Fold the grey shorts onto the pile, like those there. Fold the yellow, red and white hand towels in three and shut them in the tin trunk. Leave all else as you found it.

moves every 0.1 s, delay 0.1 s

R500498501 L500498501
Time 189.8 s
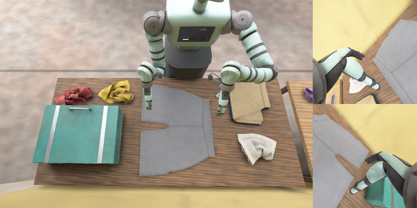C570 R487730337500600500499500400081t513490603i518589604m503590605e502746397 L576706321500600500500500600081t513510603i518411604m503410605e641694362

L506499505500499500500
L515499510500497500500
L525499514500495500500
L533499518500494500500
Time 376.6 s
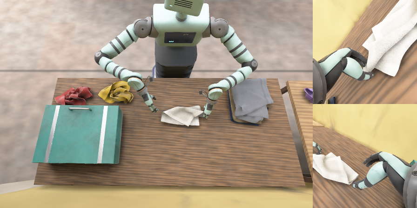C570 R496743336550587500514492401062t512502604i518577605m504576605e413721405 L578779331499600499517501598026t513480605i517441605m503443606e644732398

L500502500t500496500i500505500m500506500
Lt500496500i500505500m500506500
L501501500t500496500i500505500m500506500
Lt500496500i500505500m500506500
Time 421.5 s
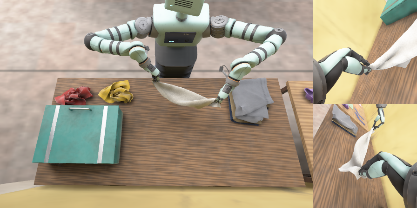C570 R493714366500600492582495444000t511536604i517537603m502546606e408689412 L580710332499599483552515584000t513466605i518454606m504471601e651675406

R488494501500495501500 L503498526505498500500e504493512
R488495502500497501500 L502498526505499500500
R489495502500498500500 L502499527504499500500
R491495503500498500500 L502499528504499500500
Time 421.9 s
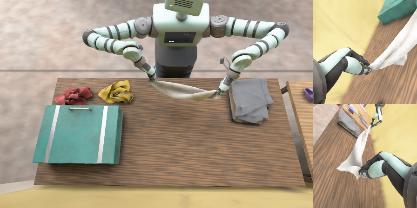C570 R488712366500600492586496449000t511537604i517536603m502546606e407688416 L581710342500599489550510586000t513466605i518454606m504471601e653673411

R492496504500498501500 L501498529505499500500
R492497504500497501500 L501498529505499500500
R493498504 L501499527504500500500
R494498504500498500500 L500499523504500500500
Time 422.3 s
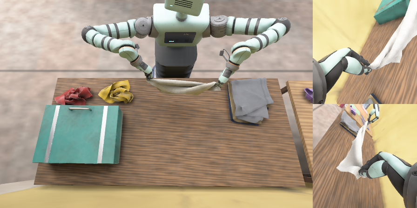C570 R484711367500600492588496453000t511537604i517536603m502546606e405687421 L582710356500600496548504588000t513466605i518454606m504471601e657673419

R496498504 L500498518
R498498503 L500498512502499500500
hold
R500499501
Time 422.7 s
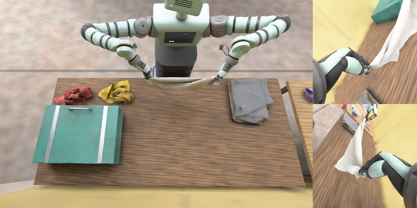C570 R482711368500600491589496454000t511537604i517536603m502546606e404686423 L582710363500600499547501588000t513466605i518454606m504471601e658672421

hold
hold
hold
hold
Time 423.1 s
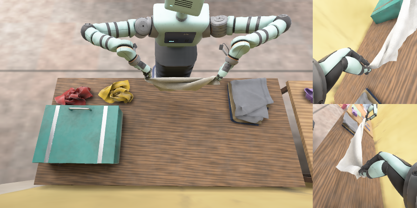C570 R482711368500600492589496454000t511537604i517536603m502546606e404686423 L582710362500600500547501588000t513466605i518454606m504471601e657672421

hold
L500498501
R500499502
hold
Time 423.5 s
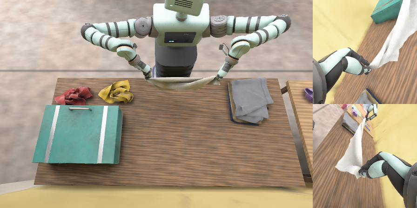C570 R483711368500600492589496454000t511537604i517536603m502546606e404686423 L582710362500600500547501588000t513466605i518454606m504471601e657672421

hold
R500498501500499500500
hold
hold
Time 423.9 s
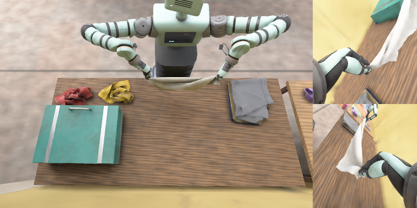C570 R482711368500600492589496454000t511537604i517536603m502546606e404686423 L582710362500600500547501588000t513466605i518454606m504471601e657672421

hold
hold
hold
hold
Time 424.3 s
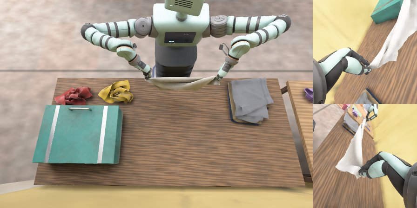C570 R483711368500600492589496455000t511537604i517536603m502546606e404686423 L582710362500600500547501588000t513466605i518454606m504471601e657672421

hold
hold
hold
hold
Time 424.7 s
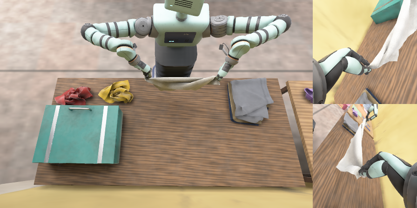C570 R482711368500600492589496455000t511537604i517536603m502546606e404686423 L582710362500600500547501588000t513466605i518454606m504471601e657672421

hold
hold
R500504504 L500505506500501499500
R500510506 L500511512
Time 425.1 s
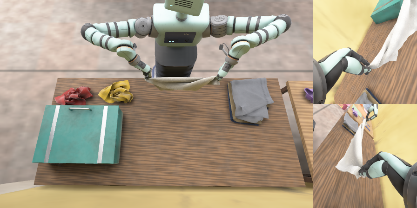C570 R482711368500600492589496455000t511537604i517536603m502546606e404686423 L582710362500600500547501588000t513466605i518454606m504471601e657672421

R500515506 L501516514500501500500
R500518506 L501519515
R500519505 L501520513501502500500
R500518503 L500519509
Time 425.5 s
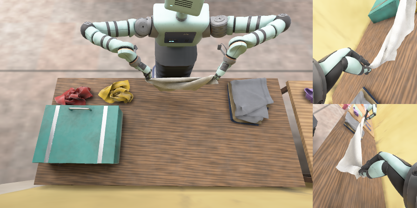C570 R483719370500600491589496455000t511537604i517536603m502546606e403687426 L582719368500600500549500587000t513466605i518454606m504471601e660675425

R500515501 L500515505500502500500e503514496
R500511500 L500511502e505525491
R500510500499500500500 L501511501499501500500e505530490
R500512498 L501512498e505527491
